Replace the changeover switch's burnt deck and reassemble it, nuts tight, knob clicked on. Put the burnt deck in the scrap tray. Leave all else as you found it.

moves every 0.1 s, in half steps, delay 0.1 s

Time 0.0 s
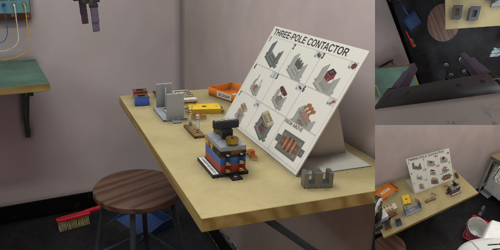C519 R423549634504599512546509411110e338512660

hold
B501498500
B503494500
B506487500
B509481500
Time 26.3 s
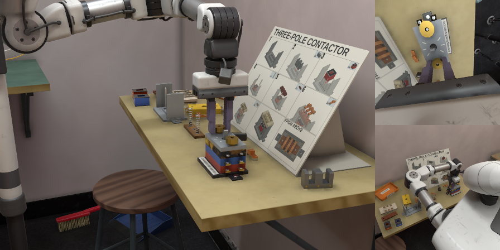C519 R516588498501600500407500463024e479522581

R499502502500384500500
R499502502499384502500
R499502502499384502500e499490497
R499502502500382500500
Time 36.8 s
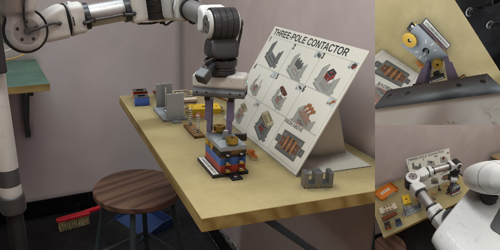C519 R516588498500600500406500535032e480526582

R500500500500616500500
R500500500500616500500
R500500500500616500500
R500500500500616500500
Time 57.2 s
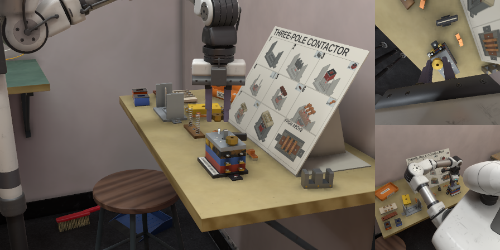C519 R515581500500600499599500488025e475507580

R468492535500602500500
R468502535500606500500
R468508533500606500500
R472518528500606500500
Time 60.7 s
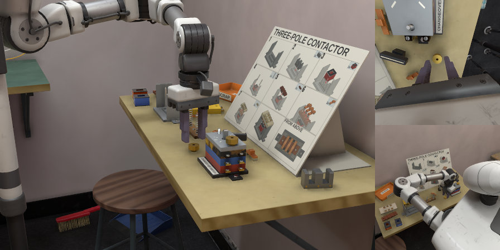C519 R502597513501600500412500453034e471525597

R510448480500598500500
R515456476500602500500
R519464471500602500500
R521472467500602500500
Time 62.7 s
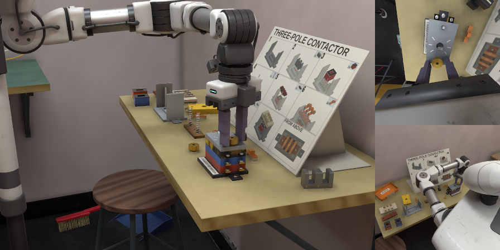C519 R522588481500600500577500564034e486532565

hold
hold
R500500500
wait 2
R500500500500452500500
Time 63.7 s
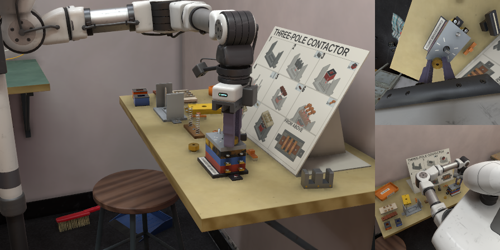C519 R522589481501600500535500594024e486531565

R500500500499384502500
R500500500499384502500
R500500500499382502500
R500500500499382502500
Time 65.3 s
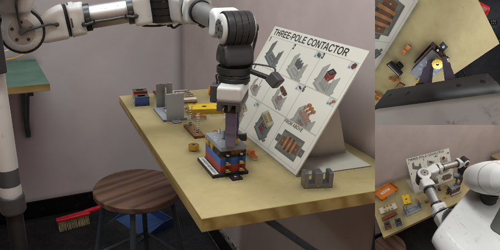C519 R521588481500600500486500401024e485525564

R502502501500384500500
R502502501500384500500
R502502501500384500500
R500502500500384500500
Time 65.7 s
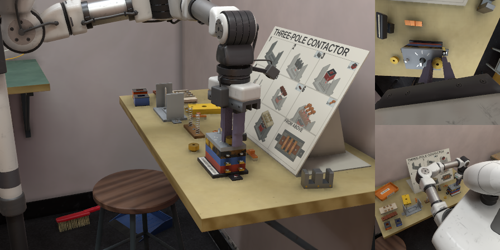C519 R521588481500600500564500423024e485522564

R500502500500390500510e498492499
R500502500500430500508
R500502500500472500500
hold
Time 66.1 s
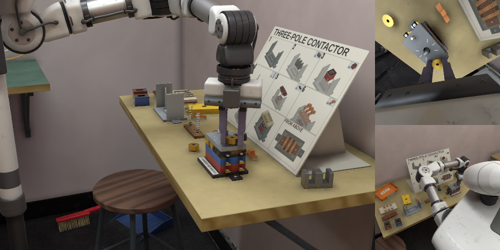C519 R522588481500600500599500484024e485520563

hold
hold
hold
hold
R500500500500548500500
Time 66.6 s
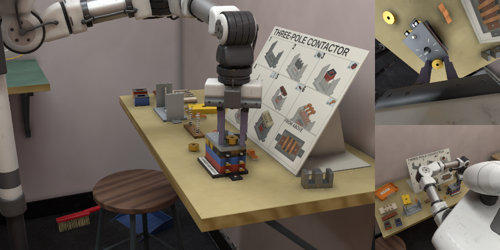C519 R521589481500600500599500486032e485520563

R500500500500594500500
R502500501500614500500
R502500501500616500500
R500500500500616500500
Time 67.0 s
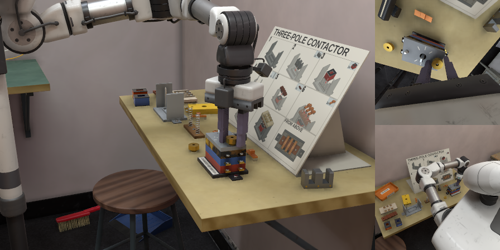C519 R522588481500600500571500430032e485522564

R500500500500616500500
R500500500498616499500
R500500500498616499500
R500500500500616500500
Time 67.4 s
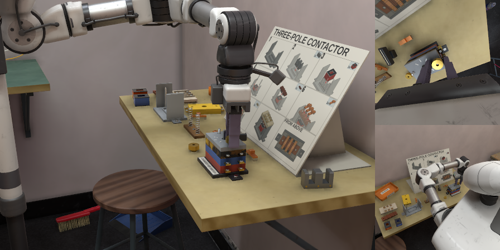C519 R522589481500600499496499400032e485525564

R500500500500616500500
R500500500500616500500
R500500500500616500500
R500500500500618500500
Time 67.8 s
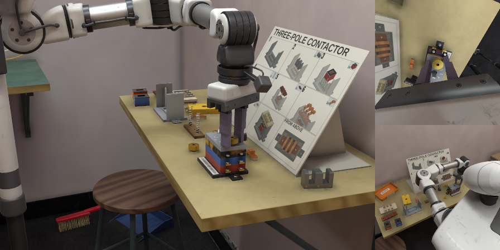C519 R522589481500600500430500428032e486527564

R500500500500618500500
R500500500498616499500
R500500500498616499500
R500500500500616500500
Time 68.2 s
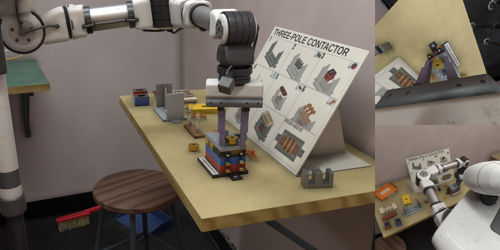C519 R522589481500600499401500514032e486529564

R500500500500616500500
R500500500500616500500
R500500500500616500500
R500500500500616500500
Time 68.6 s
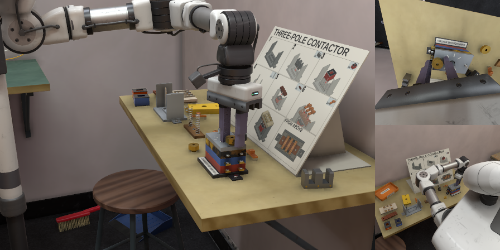C519 R522588481500600500444500583032e486530565

R500500500500616500500
R500500500500616500500
R500500500500616500500
R500500500498616499500
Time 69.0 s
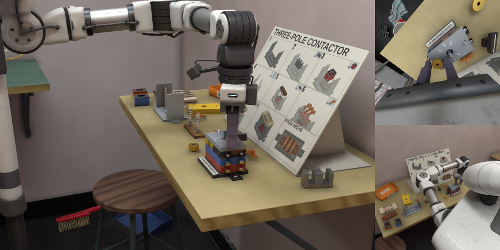C519 R522588481500600500524500597032e486531564

R500500500498610499500
R500500500500570500500
R500500500501528498500
hold
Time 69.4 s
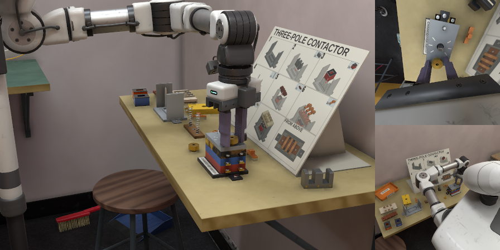C519 R522588481500600499576500564032e486532565

R500502500500500500483
hold
R500500500
hold
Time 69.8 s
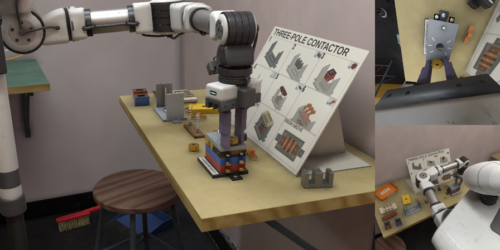C519 R522589481500600499577500564025e486532565

hold
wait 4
R500500500500454500500
R500500500500406500500
R500500500500384500500e500498500
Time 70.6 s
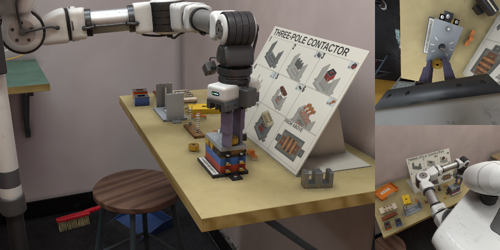C519 R522589481500600499561500579024e486532565

R500500500502384501500
R500500500502384501500
R500500500500384500500
R500500500500384500500
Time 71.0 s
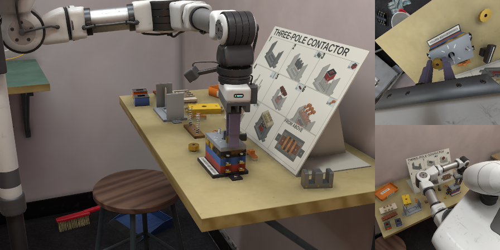C519 R522589481500600500483501598024e486531565

R500500500500384500500
R500500500500384500500e501500498
R500500500499384502500
R500500500499384502500
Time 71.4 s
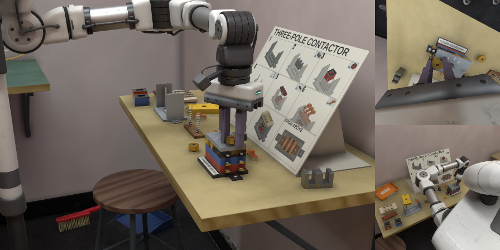C519 R522589481501600500415501553024e486530565

R501500498499384502500
R501500498499382502500
R501500498500382500500
R501500498500384500500
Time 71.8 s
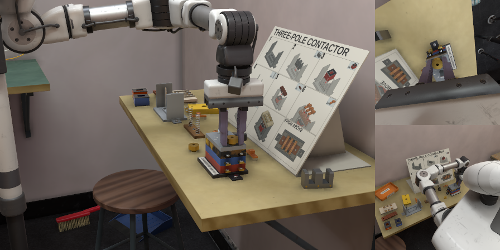C519 R521589481500600500404500472024e486529565

R501500498500384500500
R501500498500384500500
R503500499500384500500
R503500499500384500500
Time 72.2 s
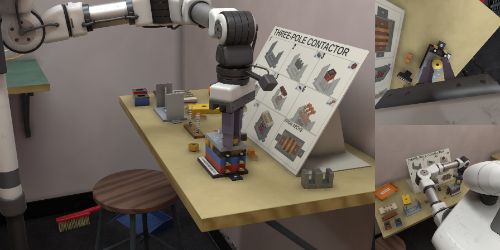C519 R521589481500600500456500410024e485526564

R503500499500384500500e501498498
R503500499500382500500
R502500501500382500500
R502500501500384500500
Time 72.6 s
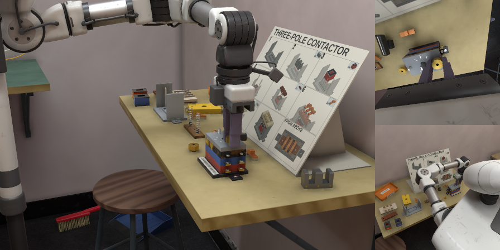C519 R521588481500600500537500407024e485525564

R502500501500384500500
R502500501500384500500
R502502501500390500510
R502502501500430500508
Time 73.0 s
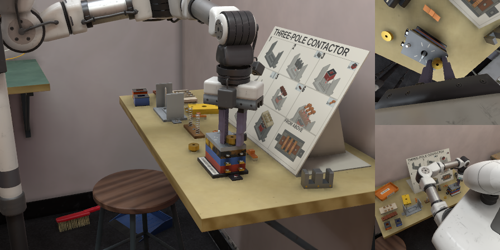C519 R521588481500600500594500465024e485522564

R502502501500472500500
hold
hold
hold
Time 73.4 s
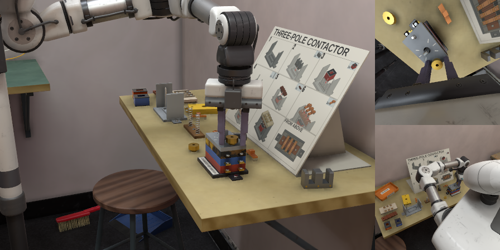C519 R522589481500600500599500486032e485521563

R498498499
hold
hold
hold
R500500500500546500500
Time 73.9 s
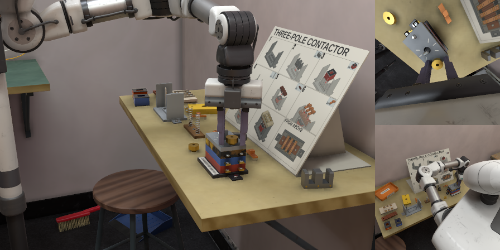C519 R522589481500600500599500486032e485520563

R500500500500594500500
R500500500500616500500
R500500500500616500500
R500500500500616500500
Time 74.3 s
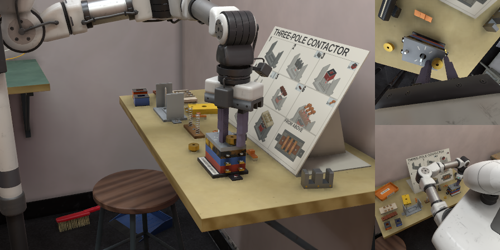C519 R522588481500600500571500430032e485522564

R500500500500616500500
R500500500500616500500
R500500500500616500500
R500500500500616500500
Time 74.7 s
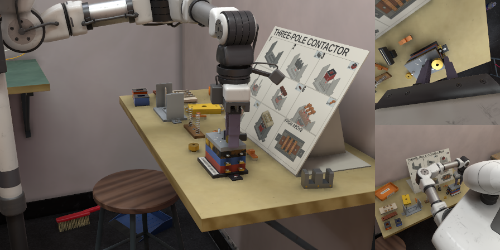C519 R522588481500600500496500400032e485525564

R500500500500616500500
R500500500500616500500
R500500500500616500500
R500500500500616500500
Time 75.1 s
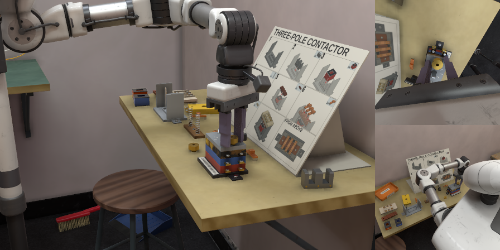C519 R522588481500600500423500436032e486527564

R500500500500616500500
R500500500499616502500
R500500500499616502500
R500500500500616500500e502518501
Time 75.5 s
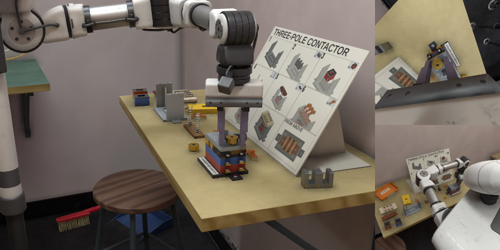C519 R522588481500600500401500514032e486528564

R500500500500618500500
R500500500500618500500
R500498500498616499500
R500500500500616500500
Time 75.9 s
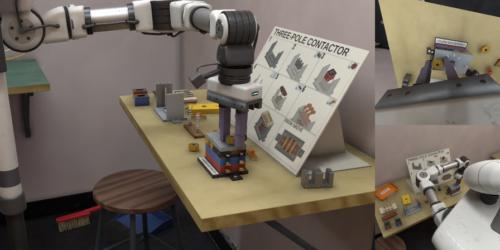C519 R522588481500600500445500583032e486531564

R502500501500616500500
R500500500500616500500
R500500500500616500500
R500500500500616500500
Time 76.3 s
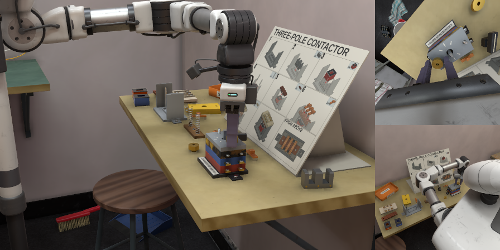C519 R522588481500600500525500597032e486532565

R500500500500608500500
R500500500500570500500
R500500500500528500500
hold
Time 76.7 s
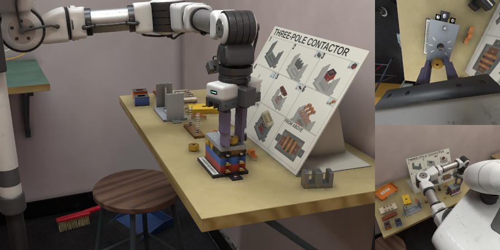C519 R522588481500600500576500564032e486532564

R500500500500500500482
hold
hold
hold
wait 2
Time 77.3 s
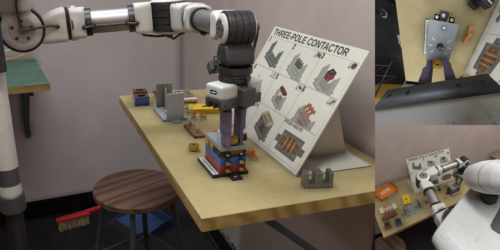C519 R522588481500600500577500564025e486532564

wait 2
R500500500500454500500
R500500500500406500500
R500500500500384500500
R500500500500384500500e500502500
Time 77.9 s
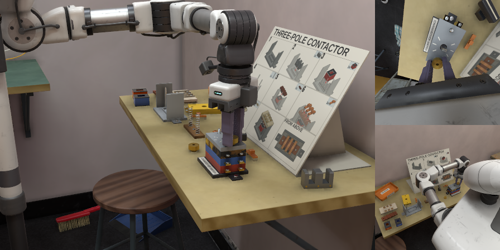C519 R522588481500600500553500585024e486532564

R500500500500384500500
R500500500500384500500
R500500500500384500500
R500500500502384501500
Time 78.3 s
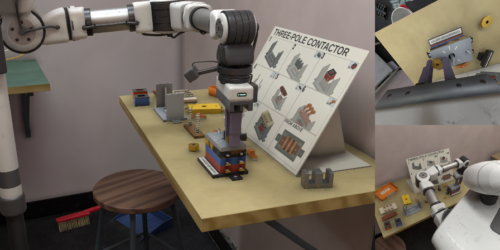C519 R522588481500600499472501596024e486532565

R500500500502384501500
R500500500500384500500
R500500500500384500500
R500500500500384500500
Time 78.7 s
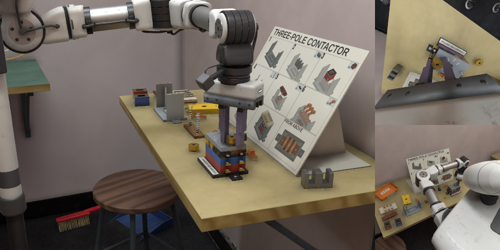C519 R522588481501600500410501544024e486530565

R501500498499384502500
R501500498499382502500e501500498
R501502498499382502500
R501502498500384500500
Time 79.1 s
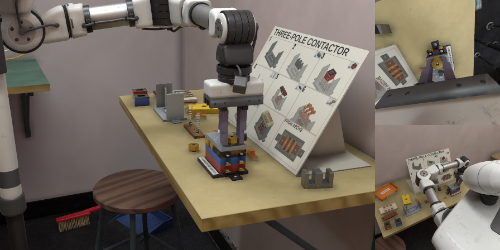C519 R521588481500600500407500463024e486528565

R501502498500384500500
R501502498500384500500
R502502501500384500500
R502502501500384500500
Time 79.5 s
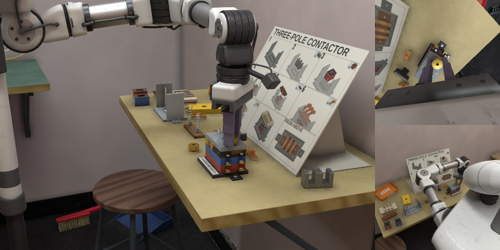C519 R521588481500600500465500406024e486526564

R502502501500384500500
R502502501500384500500
R502502501500382500500
R502502501500382500500
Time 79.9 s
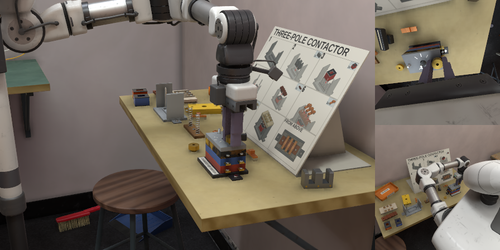C519 R521588481500600500546500411024e485523564

R502502501500384500500
R502502501500392500510
R502502501500430500508
R500502500500472500500
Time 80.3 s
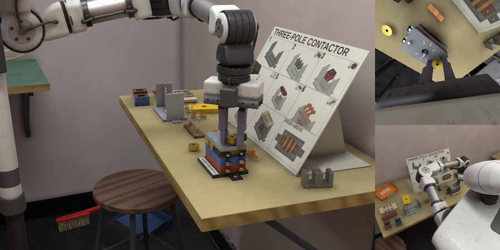C519 R521588481500600500596500473024e485520563

hold
hold
hold
R500500500
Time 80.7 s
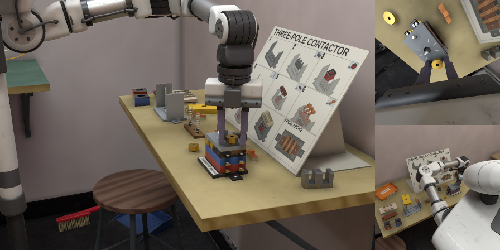C519 R522588481500600500599500486032e485520563

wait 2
R500500500500546500500e501514503
R500500500500592500500
R500500500500614500500
R500498500500616500500
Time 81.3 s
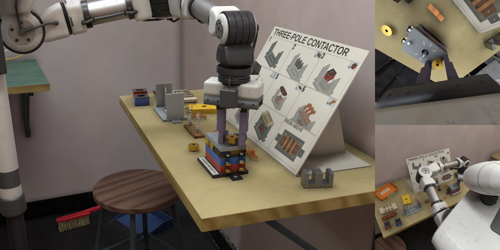C519 R522588481500600500590500455032e485522564

R500500500500618500500
R500500500498616499500
R500500500498616499500
R500500500500616500500
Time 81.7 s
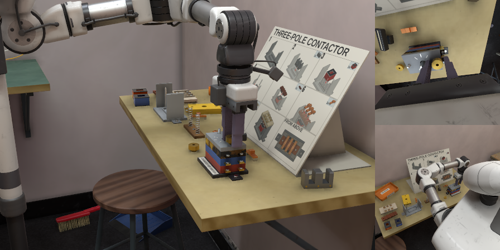C519 R522588481500600500527500404032e485525564

R500500500500616500500
R500500500500616500500
R500500500500616500500
R500500500500616500500
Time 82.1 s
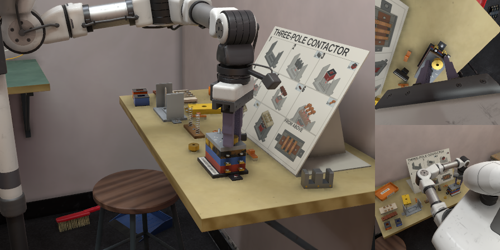C519 R522588481500600500447500415032e485527564

R500500500500618500500
R500500500498618499500
R500500500498616499500
R500500500500616500500
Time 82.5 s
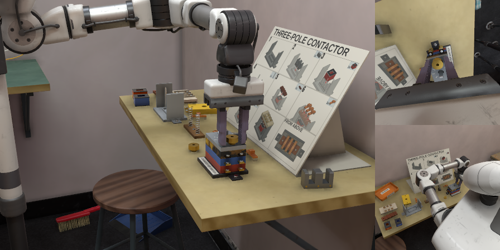C519 R522588481500600500401500484032e486529564

R500500500500616500500
R500500500500616500500
R500500500500616500500
R500500500500616500500
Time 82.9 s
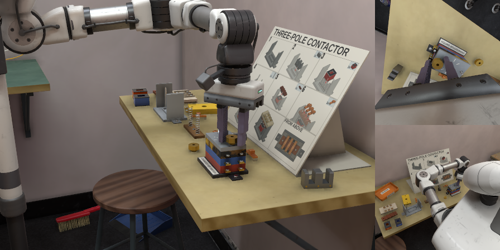C519 R522588481500600499422500562032e486530565

R500500500500616500500
R502498501500616500500
R500498500500616500500
R500500500500616500500
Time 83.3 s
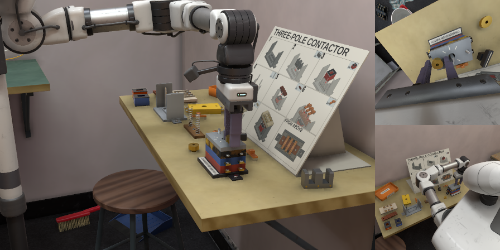C519 R522588481500600500493500600032e486531564

R500500500500616500500
R500500500500610500500
R500500500498570499500
R500500500498528499500
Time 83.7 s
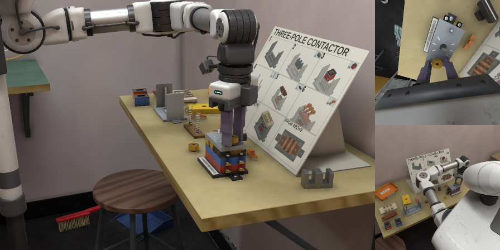C519 R522588481500600500568500573032e486532564

R500500500
R500500500500500500482
hold
hold
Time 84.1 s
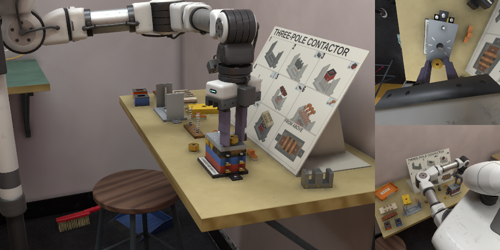C519 R522588481500600499577501564032e486532565

hold
hold
hold
R500500500502454501500
R500500500502410501500e501502498
